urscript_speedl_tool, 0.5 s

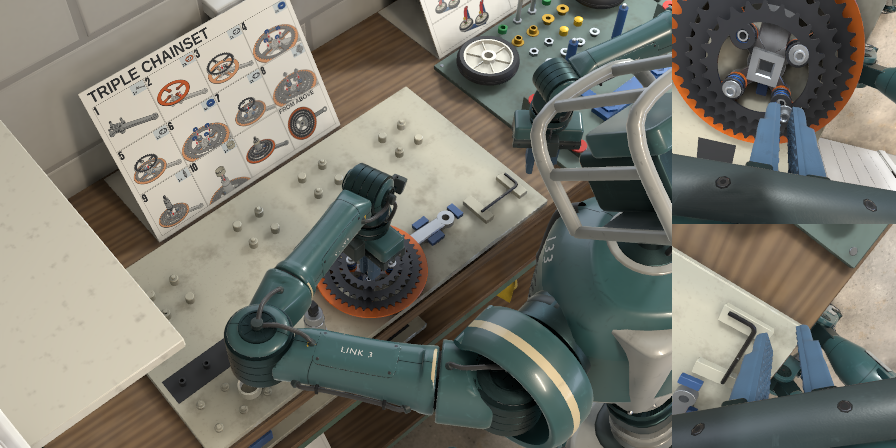R 306 1270 1029, 0 100 0, 100 0 -8, 23. L 4 1266 821, 0 100 -1, 68 -1 -73, 9. Base. Camera 1347, -3 81 58, 100 4 0

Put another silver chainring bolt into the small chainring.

speedl(in_tool([0.000, 0.000, 0.000, 0.00, 0.00, 0.00]), a=5) # right
rq_move(202) # right
speedl(in_tool([-0.001, -0.004, 0.019, 0.02, 0.01, 0.00]), a=5) # left
rq_move(255) # left
set_base([0.000, 0.000, 0.000])
